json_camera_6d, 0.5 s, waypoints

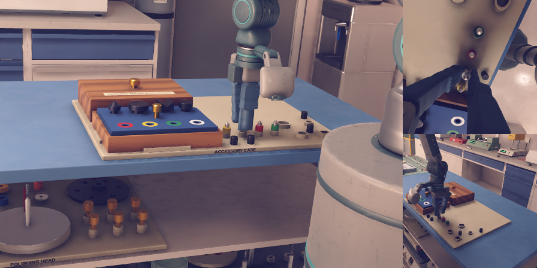R 96 -22 1339, -7 94 33, 35 33 -88, 16. Base. Camera 455, 8 -94 -33
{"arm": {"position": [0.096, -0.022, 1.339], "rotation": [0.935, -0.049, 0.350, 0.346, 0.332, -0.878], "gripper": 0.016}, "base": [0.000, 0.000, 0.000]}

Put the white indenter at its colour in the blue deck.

{"arm": {"position": [0.056, -0.058, 1.303], "rotation": [0.935, -0.049, 0.350, 0.346, 0.331, -0.878], "gripper": 0.011}, "base": [0.000, 0.000, 0.000]}
